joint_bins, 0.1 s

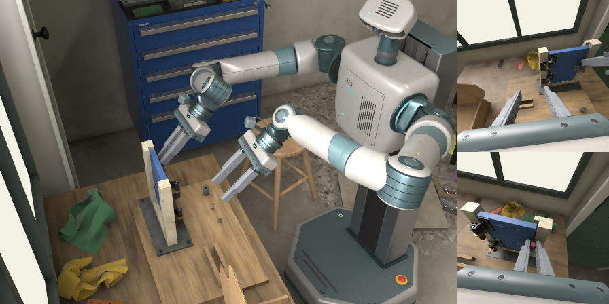R joints 81 25 -61 103 -137 100 63, 762 -117 212, 69 -3 -72, -4 -100 0, 15. L joints 113 35 -99 119 -118 75 82, 685 108 243, 72 -10 -69, -14 -99 0, 61. Torso joints 634. Base. Camera 1151 1019 1274, -35 -66 -66, -88 48 -1

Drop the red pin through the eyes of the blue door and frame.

127 128 128 128 127 128 128 1 128 128 128 128 128 128 128 121 128 128 128 128
